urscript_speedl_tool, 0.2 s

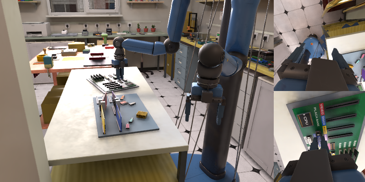R -110 432 1341, 0 100 0, -86 0 -51, 14. L 228 363 660, -1 100 -1, -98 -1 22, 94. Base. Camera 477, 0 37 93, 100 0 0

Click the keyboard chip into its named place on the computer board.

speedl(in_tool([0.004, -0.005, 0.047, 0.00, 0.00, 0.00]), a=5) # right
rq_move(255) # right
speedl(in_tool([0.000, 0.000, 0.000, 0.00, 0.00, 0.00]), a=5) # left
rq_move(0) # left
set_base([0.000, 0.000, 0.00])
